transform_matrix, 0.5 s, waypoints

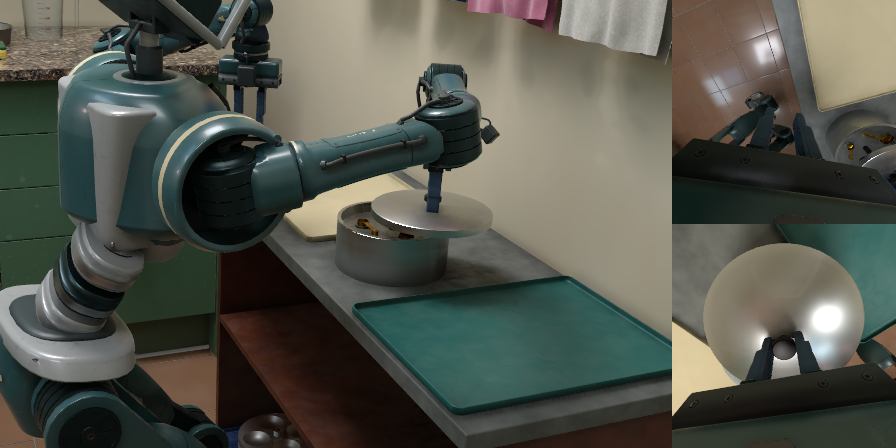R 525 -46 899, 0 0 -100, -60 -80 1, 29. L 340 296 970, 1 0 -100, 79 -61 1, 27. Base. Camera -472 -1311 1441, 50 79 -35, 85 -52 6
right matrix: 0.801 -0.599 -0.004 0.525 -0.599 -0.801 -0.003 -0.046 -0.001 0.005 -1.000 0.899; gripper: 0.029
left matrix: 0.615 0.789 0.008 0.340 0.789 -0.615 0.000 0.296 0.005 0.006 -1.000 0.970; gripper: 0.027
base: 0.000 0.000 0.000

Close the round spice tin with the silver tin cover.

right matrix: 0.802 -0.597 -0.003 0.495 -0.597 -0.802 0.000 0.022 -0.003 0.002 -1.000 0.888; gripper: 0.001
left matrix: 0.615 0.789 0.009 0.340 0.789 -0.615 0.000 0.296 0.005 0.007 -1.000 0.970
